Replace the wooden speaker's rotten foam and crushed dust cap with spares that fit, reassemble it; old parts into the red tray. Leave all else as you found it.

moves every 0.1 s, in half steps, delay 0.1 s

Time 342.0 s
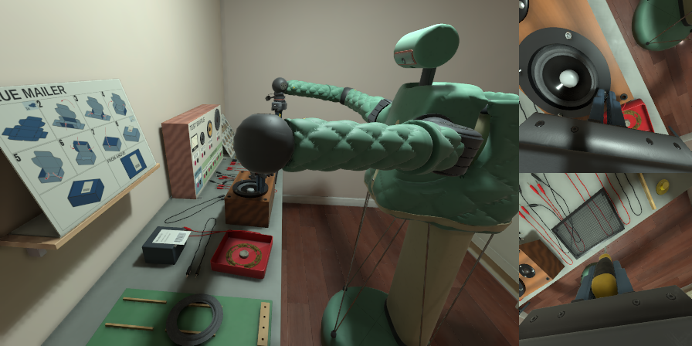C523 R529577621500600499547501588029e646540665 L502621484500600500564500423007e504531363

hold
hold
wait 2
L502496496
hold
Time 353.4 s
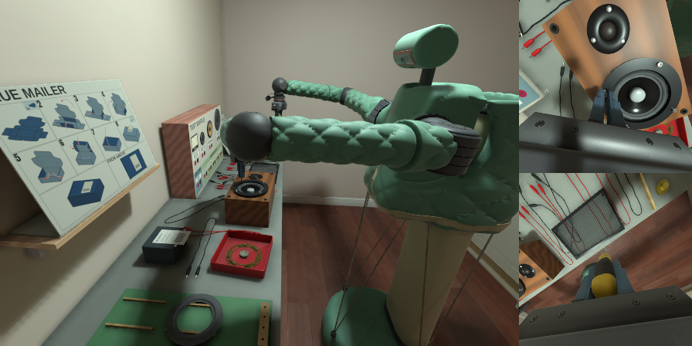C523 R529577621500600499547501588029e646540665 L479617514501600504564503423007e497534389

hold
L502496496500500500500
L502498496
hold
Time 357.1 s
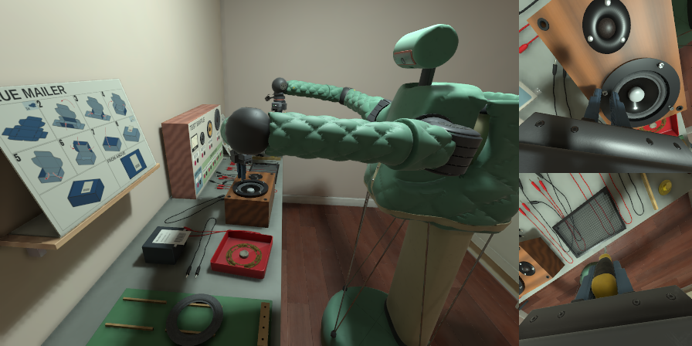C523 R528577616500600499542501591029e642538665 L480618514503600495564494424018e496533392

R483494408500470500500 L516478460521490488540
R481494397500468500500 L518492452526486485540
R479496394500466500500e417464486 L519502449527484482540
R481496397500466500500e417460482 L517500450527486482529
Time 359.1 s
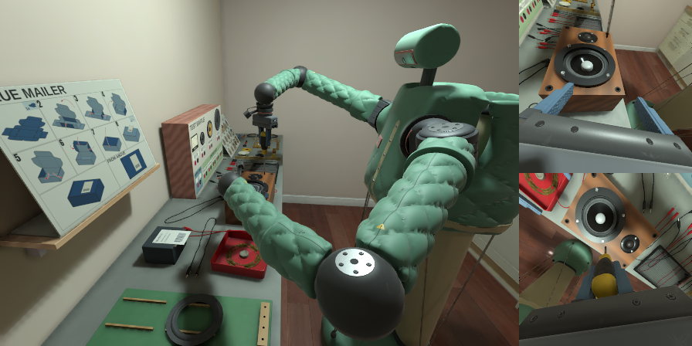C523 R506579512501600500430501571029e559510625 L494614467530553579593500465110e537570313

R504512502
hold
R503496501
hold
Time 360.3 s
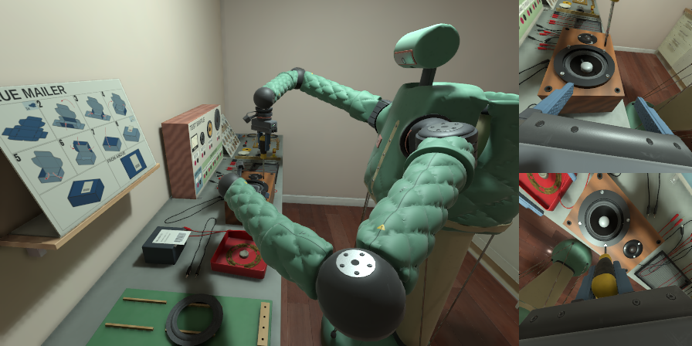C523 R505582510501600500428501569029e557511624 L495614468530553579593500464110e537570313

R503504501
R503512501
R503516501
R503516501501508502500
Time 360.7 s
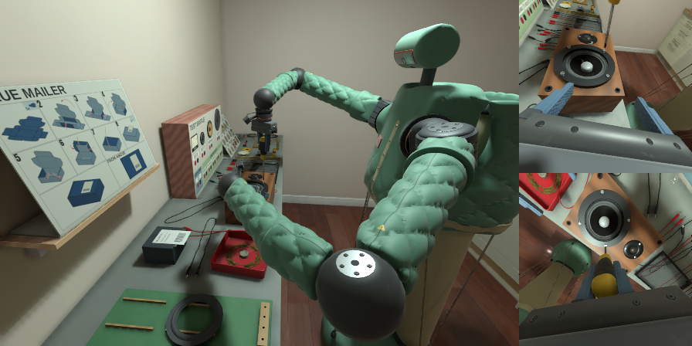C523 R505584510501600500428501569029e556513624 L495614468530553579593500464110e537570313

R504510502501546502500e493498492
R502504503498588501500e499490494
R501504502498608501500
R501504502500612500500e497486490
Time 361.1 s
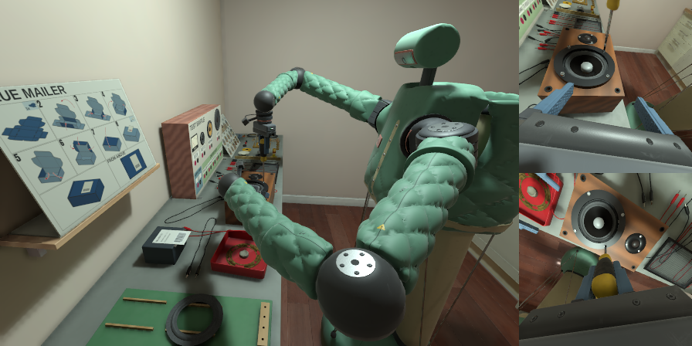C523 R505585510500600499465501593029e557510624 L495614468530553579593500464110e537570313

R501504502500614500500
R501504502501614502500e498484492
R504504502499612503500
R502504503499612503500e498480489
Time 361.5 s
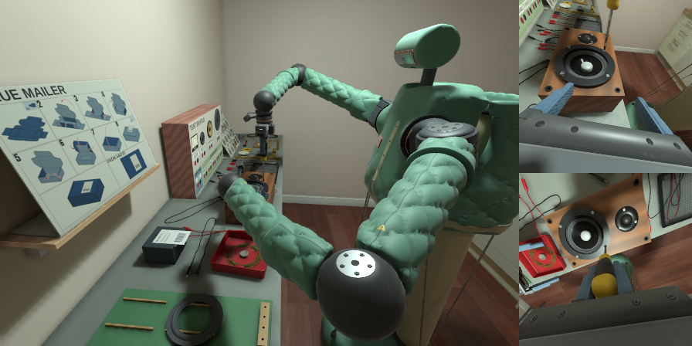C523 R505586510501600500547500588029e558505623 L495614468530553579593500464110e537570313

R502504503499612503500
R501504502501614502500e496478486
R501504502501612502500
R501504502501610502500e498478485
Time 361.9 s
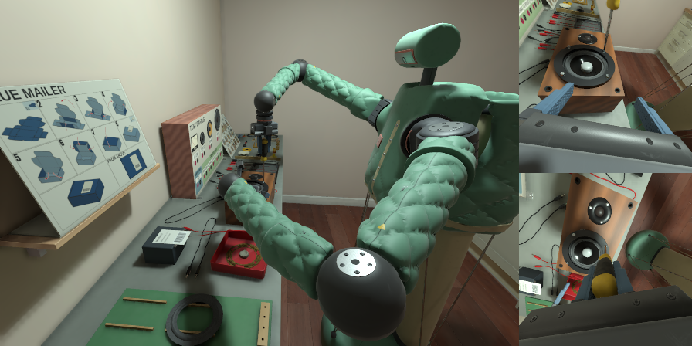C523 R505586510500600499594500533029e559501621 L495614468530553579593500464110e537570314

R502504503501614502500
R504504502501612502500e499472482
R504504502501610502500
R504504502501612502500e496470477
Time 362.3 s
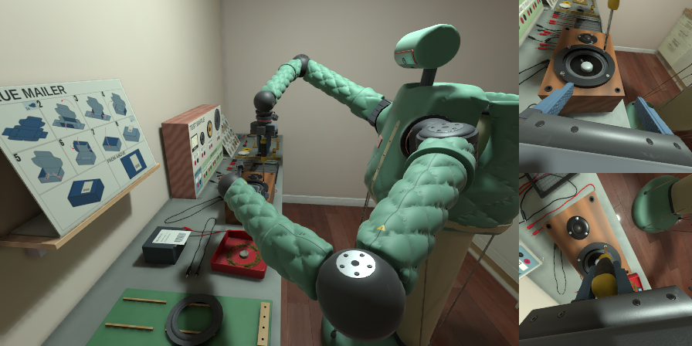C523 R505586510500600499582499443029e561493618 L495614468530553579593500464110e537570313

R502504503501612502500
R501504502503612501500e494470474
R503504501503614501500
R504504502501612502500e498464469
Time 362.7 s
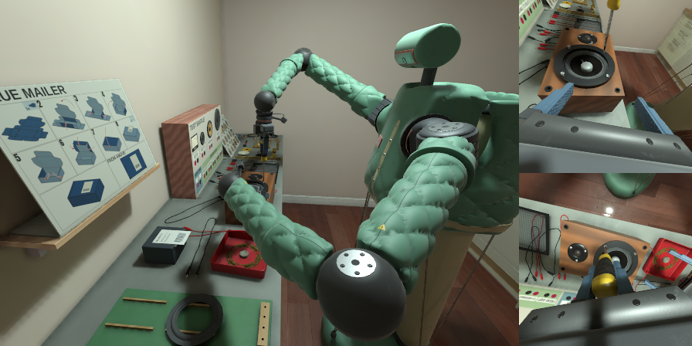C523 R505586510500600500513500401029e562485614 L495614468530553579593500464110e537570314

R504504502501614502500
R504504502501612502500
R504504502501610502500e496462463
R502504503500614500500
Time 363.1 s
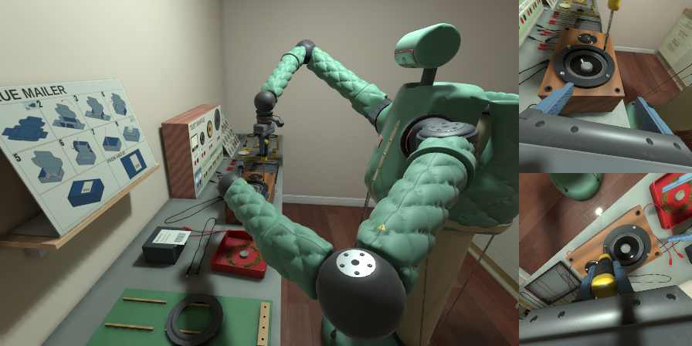C523 R505586510500600500442500419029e563478610 L495614468530553579593500464110e537570314

R501502502502610499500
R503496501502564499500e493492481
R504488502501508502500e489526513
R505486504500450500500e484550532 L504496502
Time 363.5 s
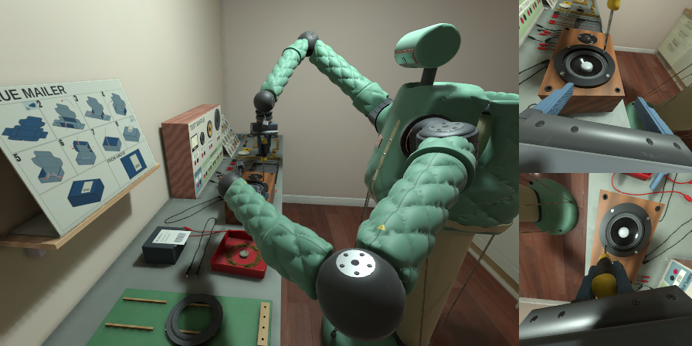C523 R505586510500600500403501475029e565470604 L494614468530553579593500464110e537570314

R505490504500408500500e481554530
R504498502500390500500e478554525
R503498501500388500500
R503498501500386500500e480550521
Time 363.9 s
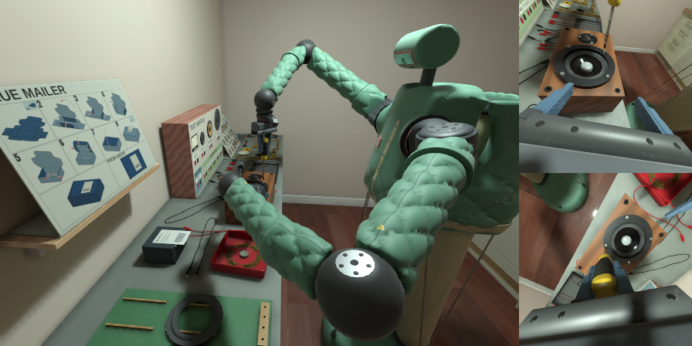C523 R505584510500600501432500427029e563480612 L495614468530553579593500464110e537570313

R503498501500388500500
R503496501500386500500e484546516
R502498503498392501500
R502498503498392501500e487540513
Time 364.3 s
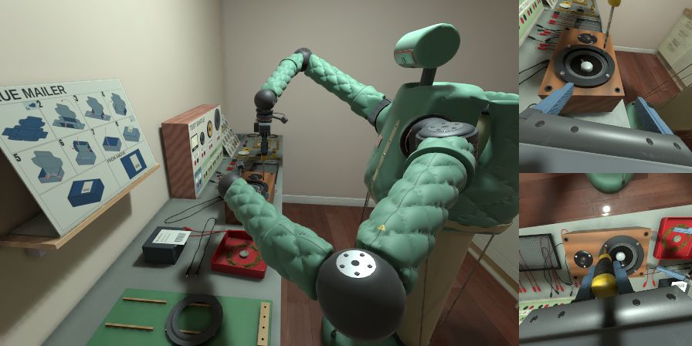C523 R505584510499600501522501402029e561491618 L495614468530553579593500465110e537570313

R504498502500392500500
R503496501500392500500e485534506
R503498501500392500500
R503496501500394500500
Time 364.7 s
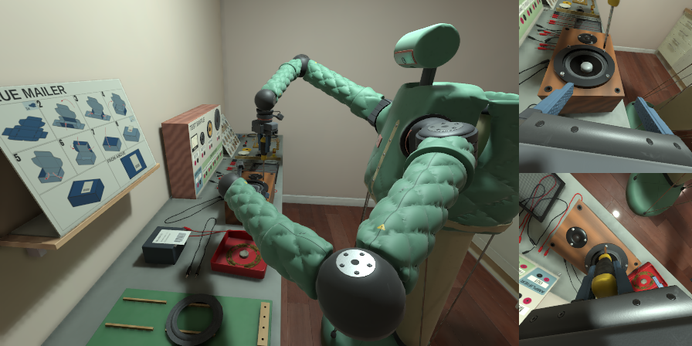C523 R505584511499600500581500442029e560496620 L495614468530553579593500464110e537570313

R503500501500390500500e484538505
R501498502500394500500
R501496502500392500500e488532503
R504498502500392500500
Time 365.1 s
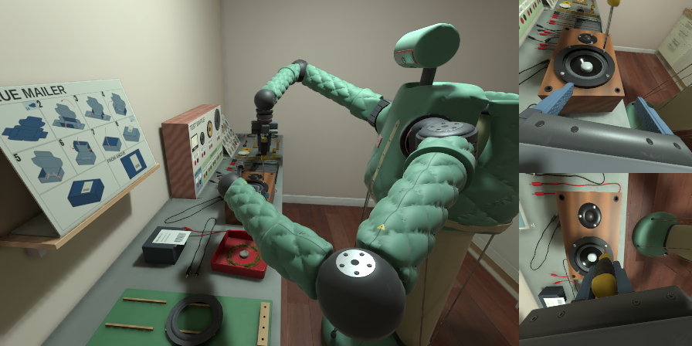C523 R505584510499600499598501520029e559503622 L495614468530553579593500464110e537570313

R503498501500392500500e487530501
R503498501500392500500
R503496501500390500500e488526500
R503498501500390500500
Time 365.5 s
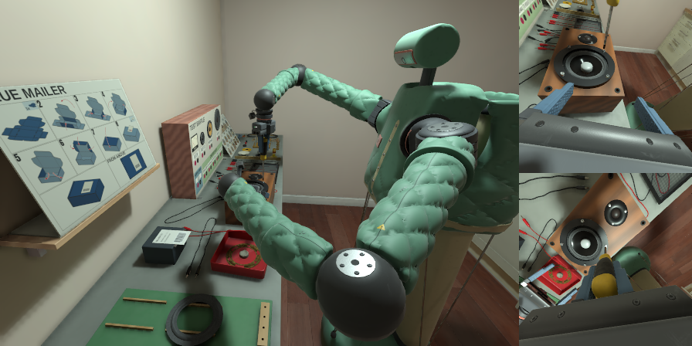C523 R505584510500600499543501590029e558509624 L495614468530553579593500464110e537570313

R503496501500392500500e488528500
R504500502500404500500
R501506502500444500500
R503514501500480500500
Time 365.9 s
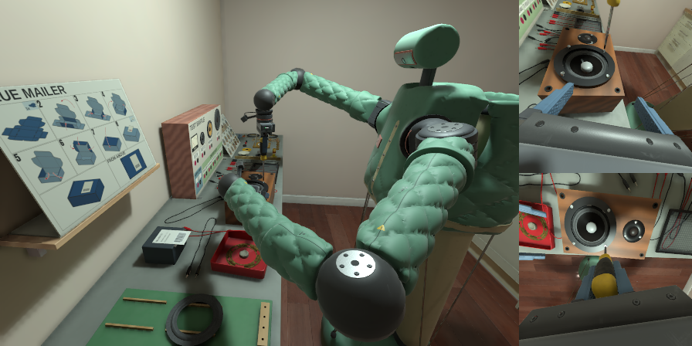C523 R505584510500600499475501597029e557513625 L495614468530553579593500464110e537570313

R504510502
R504504502498512501500
R501504502500552500500e495496496
R501504502500592500500
